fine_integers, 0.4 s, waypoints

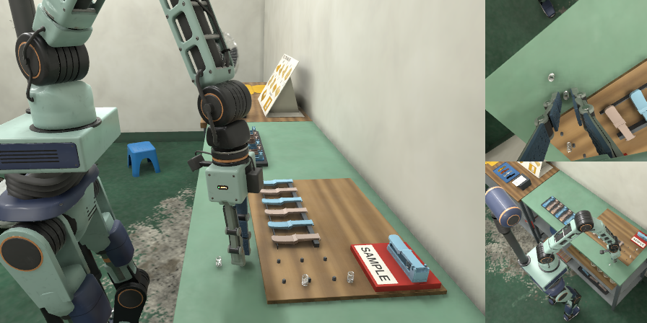R 418 -249 35, 8 -3 -100, 36 93 0, 21. Base. Camera 394 -793 435, 5 93 -38, 100 -5 0
41837,-24908,3494,5634,30012,-228,2140,0,0,0

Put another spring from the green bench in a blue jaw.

41802,-24917,3181,5638,30003,-235,841,-5,6,0
